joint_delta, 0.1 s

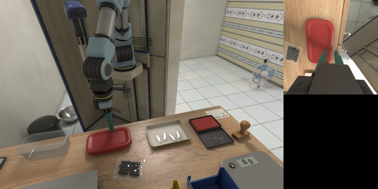R joints 39 28 -25 115 18 40 60, 399 -531 52, 0 0 -100, -70 71 0, 25. Torso joints 583. Camera 753 -807 474, -48 68 -55, 84 54 -6

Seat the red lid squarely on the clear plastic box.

R504506503500504494496500
